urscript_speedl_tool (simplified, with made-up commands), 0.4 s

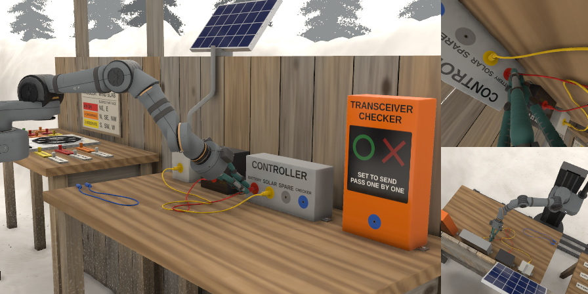R 73 393 1595, 62 61 49, -47 80 -38, 9. Base. Camera 452, 0 16 99, 100 0 0

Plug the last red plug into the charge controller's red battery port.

speedl(in_tool([0.000, 0.001, -0.004, 0.00, 0.00, 0.00]), a=5)
rq_move(255)
set_base([0.000, 0.000, 0.000])
